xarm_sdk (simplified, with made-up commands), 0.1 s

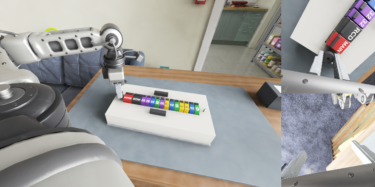R 298 -358 300, 0 0 -100, 0 100 0, 110. L 283 405 99, 0 0 -100, -52 -85 0, 25. Base. Head 49 40. Camera 96 64 412, 51 58 -64, 75 -66 0
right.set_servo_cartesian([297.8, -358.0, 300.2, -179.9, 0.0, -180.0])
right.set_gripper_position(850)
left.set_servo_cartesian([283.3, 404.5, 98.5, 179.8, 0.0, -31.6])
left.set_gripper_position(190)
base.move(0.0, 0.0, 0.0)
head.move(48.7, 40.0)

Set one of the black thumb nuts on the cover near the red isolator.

right.set_servo_cartesian([297.9, -358.0, 300.1, -179.9, 0.0, -180.0])
left.set_servo_cartesian([284.1, 405.9, 95.7, 179.8, 0.0, -31.7])
left.set_gripper_position(84)
head.move(48.6, 40.0)
